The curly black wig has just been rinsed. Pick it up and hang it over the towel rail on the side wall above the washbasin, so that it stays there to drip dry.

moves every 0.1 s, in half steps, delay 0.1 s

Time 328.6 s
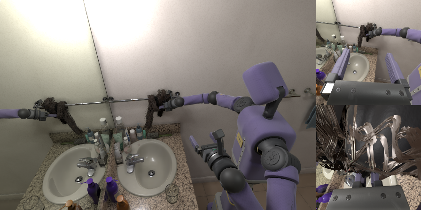C535 R496691510429555544569544557008e584652478 L535616362475507597597507524068e579652291

hold
hold
hold
hold
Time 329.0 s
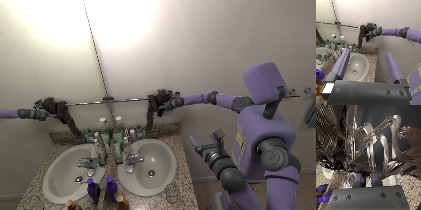C535 R496691510429555544569544557008e584652478 L535616362475507597597507524068e579652291

hold
hold
hold
hold
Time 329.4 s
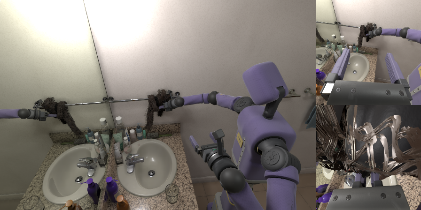C535 R496691510429555544569544557008e584652478 L535616362475507597597507524068e579652291

hold
hold
hold
hold
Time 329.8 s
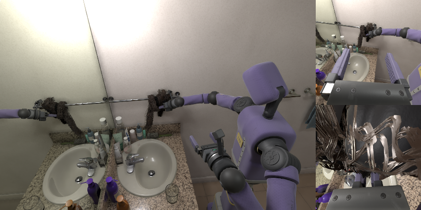C535 R496691510429555544569544557008e584652478 L535616362475507597597507524068e579652291

hold
hold
hold
hold
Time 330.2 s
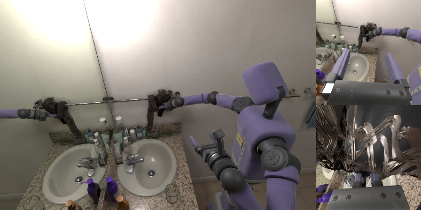C535 R496691510429555544569544557008e584652478 L535616362475507597597507524068e579652291

hold
hold
hold
hold
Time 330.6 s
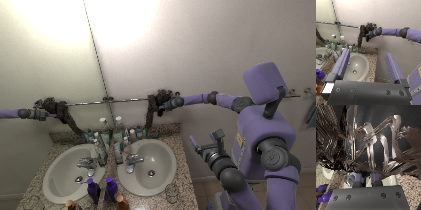C535 R496691510429555544569544557008e584652478 L535616362475507597597507524068e579652291

hold
hold
hold
hold
